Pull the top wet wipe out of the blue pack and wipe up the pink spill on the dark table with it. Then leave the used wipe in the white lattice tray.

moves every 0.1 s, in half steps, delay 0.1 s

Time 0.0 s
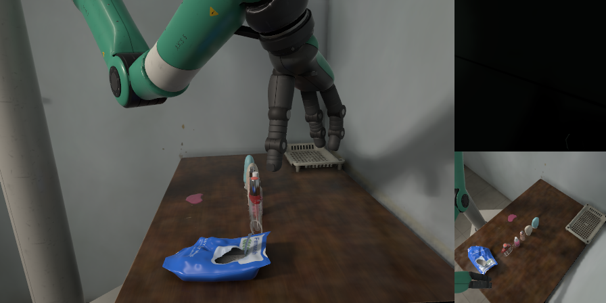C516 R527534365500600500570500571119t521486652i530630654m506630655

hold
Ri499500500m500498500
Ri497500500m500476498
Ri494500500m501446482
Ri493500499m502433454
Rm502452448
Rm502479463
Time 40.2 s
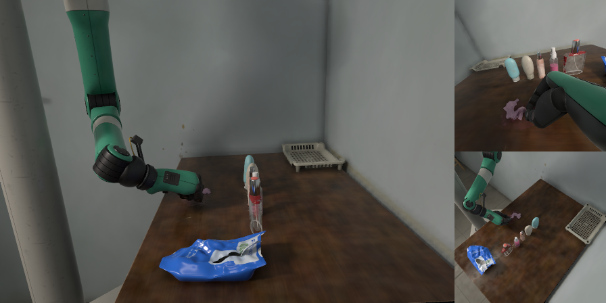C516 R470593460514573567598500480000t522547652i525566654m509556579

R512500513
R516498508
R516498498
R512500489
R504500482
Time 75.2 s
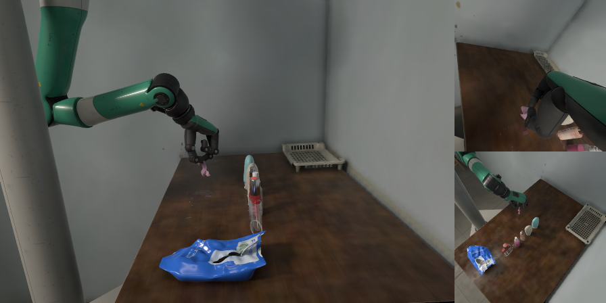C516 R478574481500600500576500565000t524546634i528563635m509556578

hold
hold
R490506483
R479512465500502500500
R473518453
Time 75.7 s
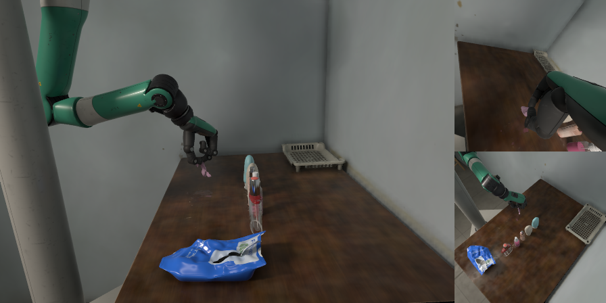C516 R476575478500600500576499565000t524546634i528563635m509556578

R471526447
R480538453
R491548464
R505550476
R515546487
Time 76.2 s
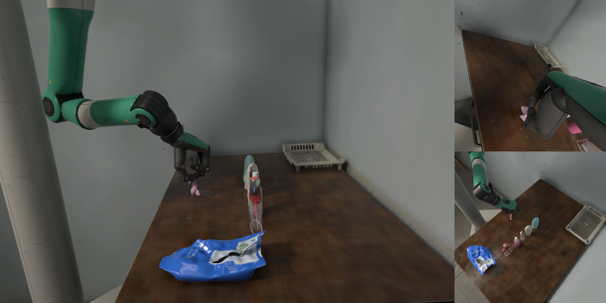C516 R472585467500600501576499565000t524546634i528563635m509556578

R522540496
R526534501
R524530502
R524526502
R520518500
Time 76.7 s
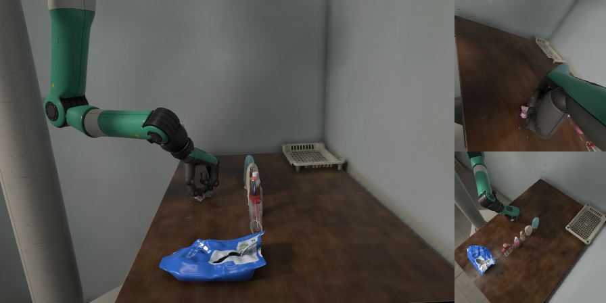C516 R478595466500600500576500565000t524546634i528563635m509556578

R518506497
R517502500
R518502507
R516500511
R512500513
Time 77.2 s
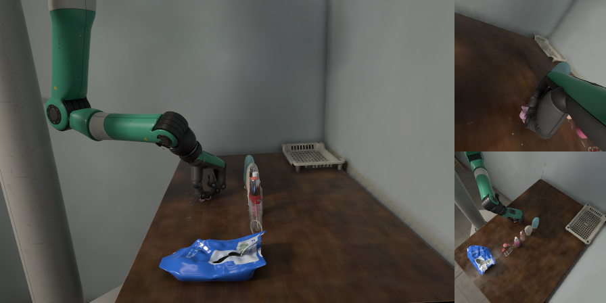C516 R483597467500600500576500565000t524546634i528563635m509556578

R505500516
R496500515
R491498512
R488498507
R486500498
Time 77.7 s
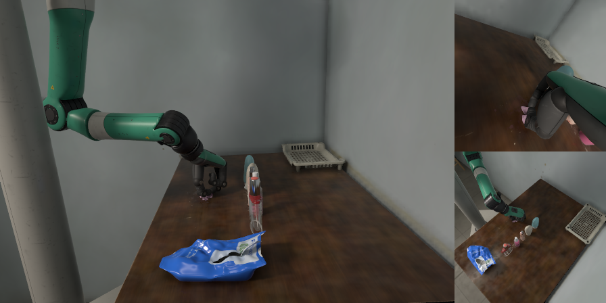C516 R483597471500600500576500565000t524546634i528563635m509556578

R487500492
R493500488
R498500484
R507500485
R512500489
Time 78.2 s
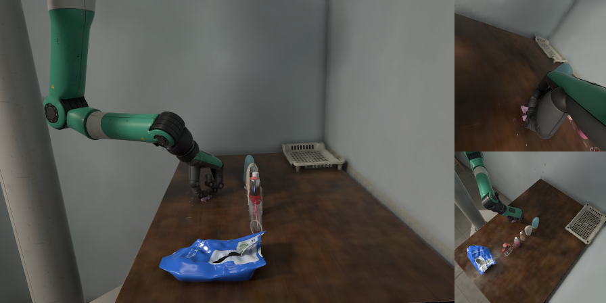C516 R481597468500600500576500565000t524546634i528563635m509556578

R515500494
R516500501
R513500511
R508500514
R500498517
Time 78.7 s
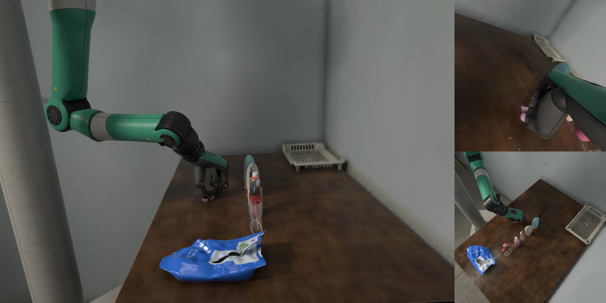C516 R485597469500600500576500565000t524546634i528563635m509556578

R495498516
R488500514
R486500508
R483500500
R484500495
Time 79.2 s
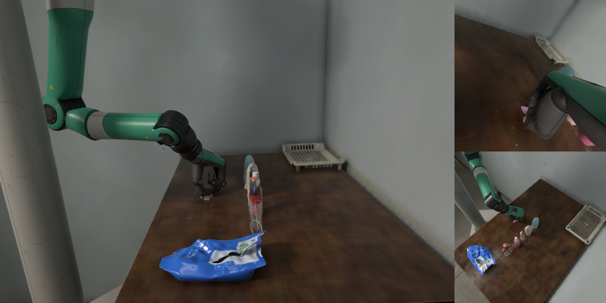C516 R482597471500600500576500565000t524546634i528563635m509556578

R490500490
R497500485
R504500485
R511500487
R514498495
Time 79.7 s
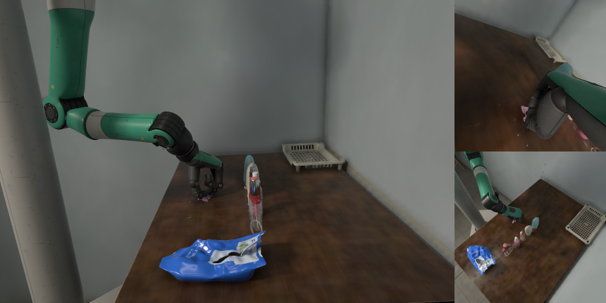C516 R481597468500600500576500565000t524546634i528563635m509556578

R514496502
R510486503
R504472502
R498456504
R494444512
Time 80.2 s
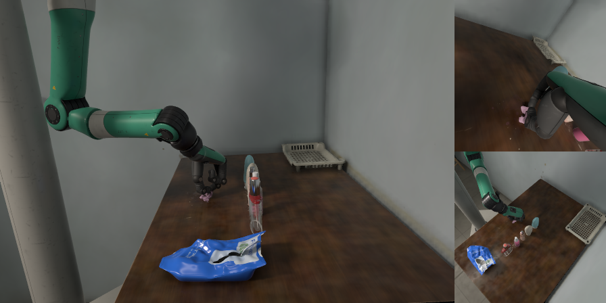C516 R483593468500600500576500565000t524546634i528563635m509556578

R491434524
R486430535
R485436541
R486448542
R490470527
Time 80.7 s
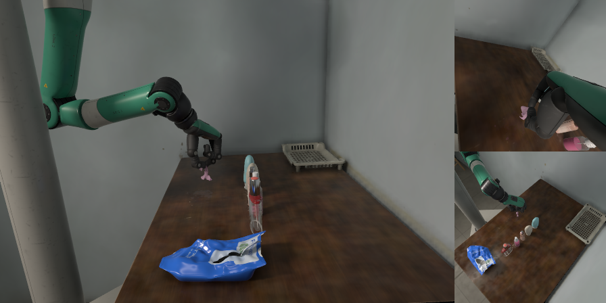C516 R480575477500600500576500565000t524546634i528563635m509556578

hold
R500500500
hold
hold
hold
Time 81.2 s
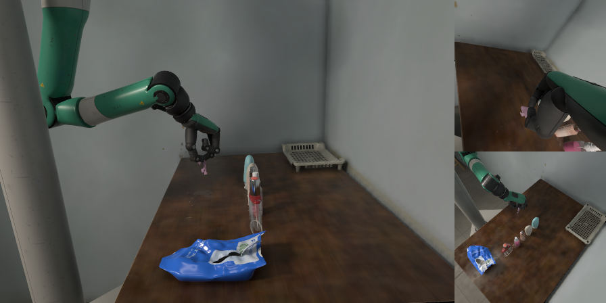C516 R479573479500600500576500565000t524546634i528563635m509556578

hold
hold
hold
hold
hold
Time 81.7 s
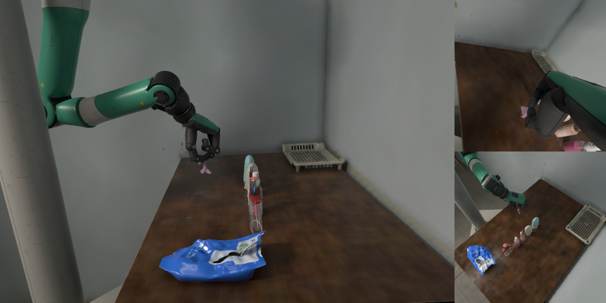C516 R479573479500600500576500565000t524546634i528563635m509556578

hold
hold
hold
hold
hold
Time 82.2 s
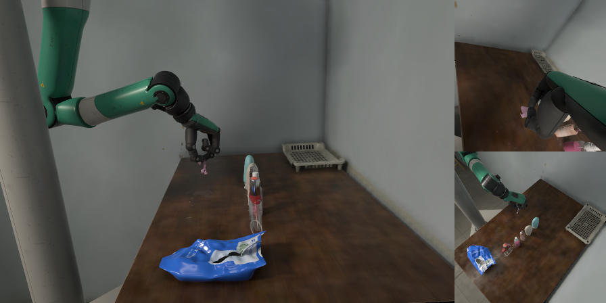C516 R479573479500600500576500565000t524546634i528563635m509556578

hold
hold
hold
hold
hold
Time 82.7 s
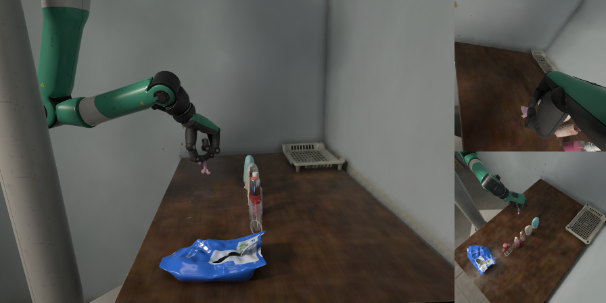C516 R479573479500600500576500565000t524546634i528563635m509556578

hold
hold
hold
hold
hold
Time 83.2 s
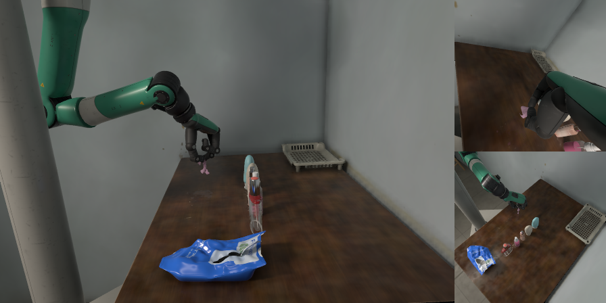C516 R479573479500600500576500565000t524546634i528563635m509556578

hold
hold
hold
hold
hold
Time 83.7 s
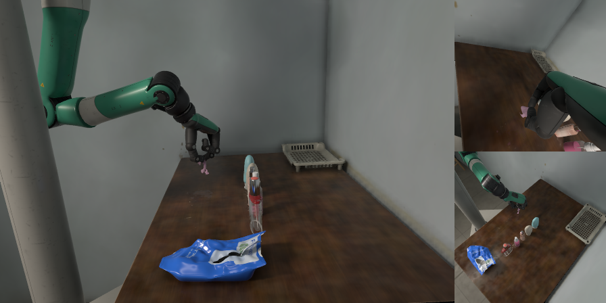C516 R479573479500600500576500565000t524546634i528563635m509556578

hold
hold
hold
hold
hold
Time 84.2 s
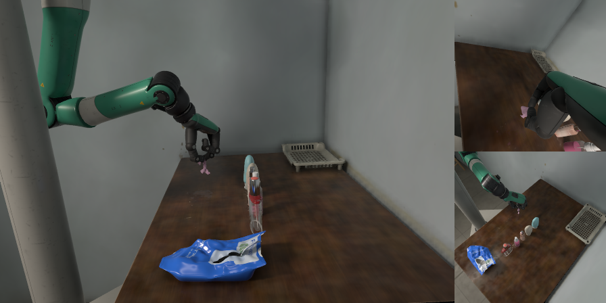C516 R479573479500600500576500565000t524546634i528563635m509556578

hold
hold
hold
hold
hold
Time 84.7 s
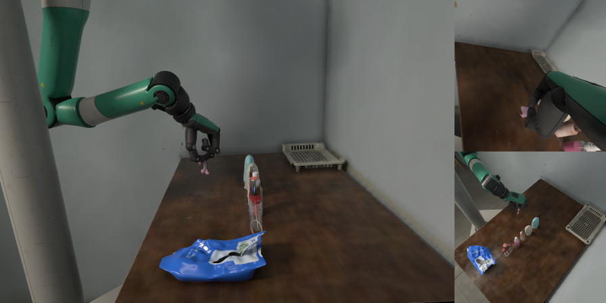C516 R479573479500600500576500565000t524546634i528563635m509556578

hold
hold
hold
hold
hold
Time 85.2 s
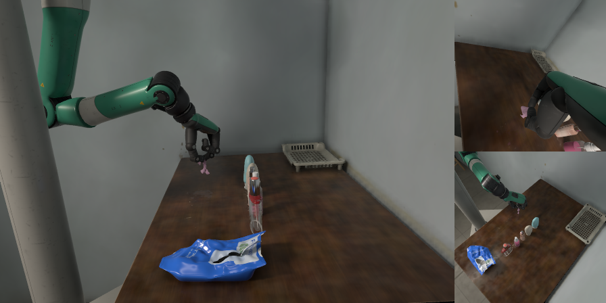C516 R479573479500600500576500565000t524546634i528563635m509556578

hold
hold
hold
hold
hold
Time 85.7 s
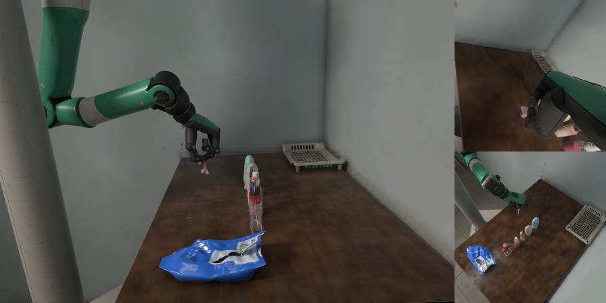C516 R479573479500600500576500565000t524546634i528563635m509556578

R512490513503502500500
R526478528506506501500
R540468540506510501500
R548460552508512501500
R557456557511514502500
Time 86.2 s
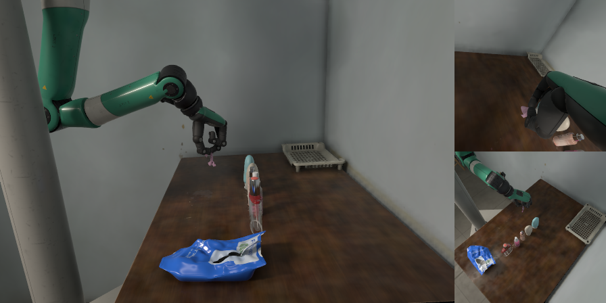C516 R486567486499600504580498560000t524546634i528563635m509556578

R562456561513516501500
R568460562514516499500
R571466559517518500500
R577474557518522501500
R580482555518524501500
